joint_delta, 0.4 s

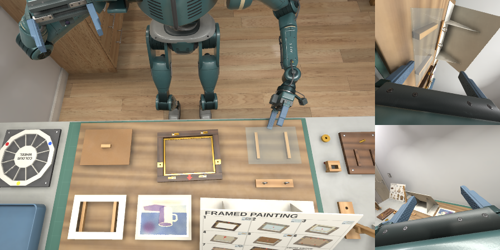R joints 64 52 -7 140 -117 82 33, 406 -196 552, 90 43 -7, 43 -89 11, 110. L joints -30 42 12 105 -55 20 9, 434 371 78, 91 -36 -22, 23 0 97, 110. Torso joints 426. Base. Camera 746 76 923, -35 -5 -94, -1 100 -5

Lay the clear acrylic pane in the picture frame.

L508529479498499479527446 B500500500
